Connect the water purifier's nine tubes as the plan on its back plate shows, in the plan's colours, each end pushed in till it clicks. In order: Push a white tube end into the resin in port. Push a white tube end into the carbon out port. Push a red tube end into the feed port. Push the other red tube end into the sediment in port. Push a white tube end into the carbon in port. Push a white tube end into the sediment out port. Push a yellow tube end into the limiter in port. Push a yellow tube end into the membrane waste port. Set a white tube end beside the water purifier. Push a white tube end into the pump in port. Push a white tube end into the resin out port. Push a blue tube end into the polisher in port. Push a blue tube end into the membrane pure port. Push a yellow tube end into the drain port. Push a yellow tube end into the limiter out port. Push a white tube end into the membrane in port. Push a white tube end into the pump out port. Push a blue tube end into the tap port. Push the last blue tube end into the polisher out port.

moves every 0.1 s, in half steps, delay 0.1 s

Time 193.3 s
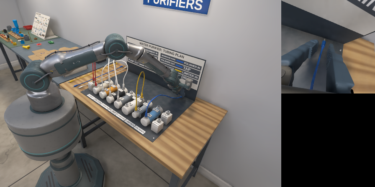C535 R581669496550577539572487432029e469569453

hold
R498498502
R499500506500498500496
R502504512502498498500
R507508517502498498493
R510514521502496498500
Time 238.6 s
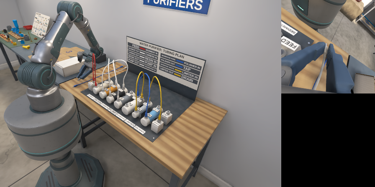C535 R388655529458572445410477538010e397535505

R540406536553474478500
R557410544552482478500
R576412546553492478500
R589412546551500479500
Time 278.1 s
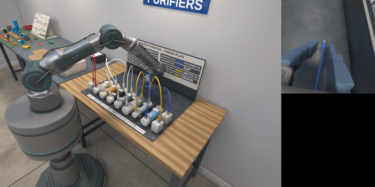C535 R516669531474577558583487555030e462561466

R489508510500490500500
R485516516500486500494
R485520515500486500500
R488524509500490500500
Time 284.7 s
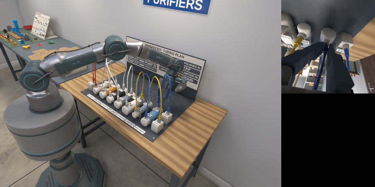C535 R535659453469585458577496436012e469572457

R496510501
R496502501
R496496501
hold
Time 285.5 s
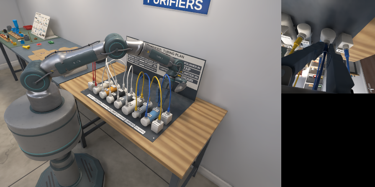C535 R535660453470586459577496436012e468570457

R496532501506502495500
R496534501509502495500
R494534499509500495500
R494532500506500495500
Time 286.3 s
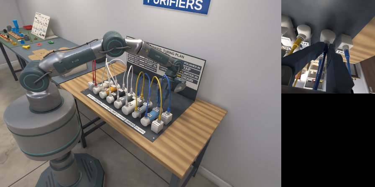C535 R535660453473589463576496435012e467566455

R494492499
hold
hold
R494492499500500500518
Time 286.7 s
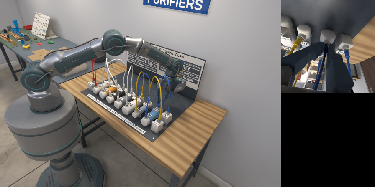C535 R535660453474589463576496435012e467564455

hold
hold
hold
hold
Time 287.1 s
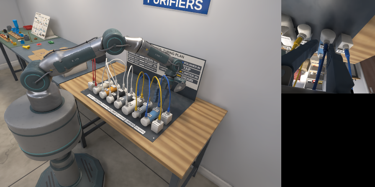C535 R535660452473589463576496435030e466564455

hold
R498496501
hold
R503492503
R509486505
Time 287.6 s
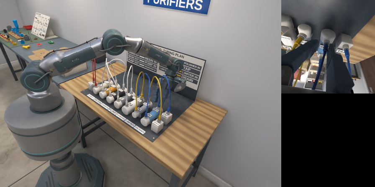C535 R535659453473589463576496435030e467564455

R519476513
R525466521
R527450529500500497500
R526428531500500494500
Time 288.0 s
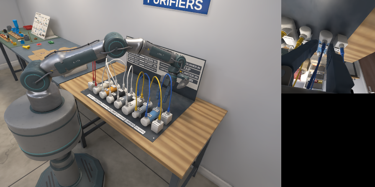C535 R540653456474589464576496435030e468569457

R521404525501498492500
R513386515502498490500
R506370508504500486500
R501358502505500481500
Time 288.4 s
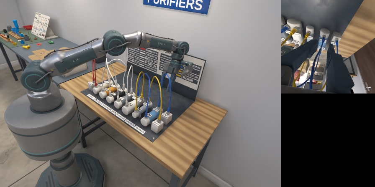C535 R544631460481592465576492436030e465562457

R495352497505500478500
R492354493505500478500
R492362493506500478500
R492372493506500478500
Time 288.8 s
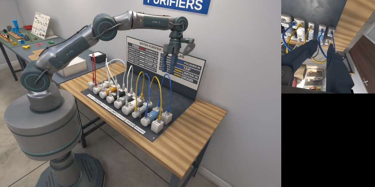C535 R544601459495595469574482435030e455543454

R492396493506502481500
R493432493505502486500
R496466498
R497486500
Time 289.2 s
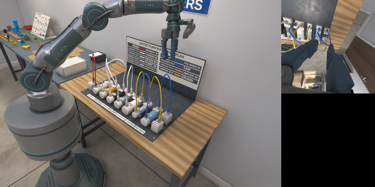C535 R543586458505596472572477434030e449535452

hold
hold
hold
hold
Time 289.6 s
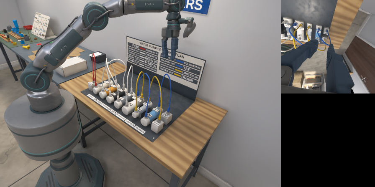C535 R543586458505596472572477434030e449535452

hold
hold
hold
R494498502
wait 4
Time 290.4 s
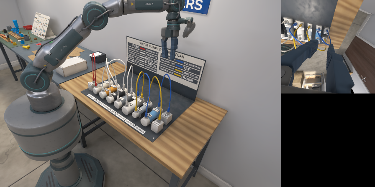C535 R543586458505596472572477434030e448535452

hold
hold
hold
hold
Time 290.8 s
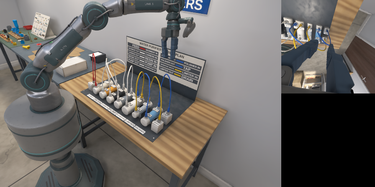C535 R543586458505596472572477434030e448535452

hold
hold
hold
hold
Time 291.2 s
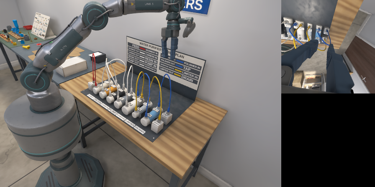C535 R543586458505596472572477434030e448535452

done
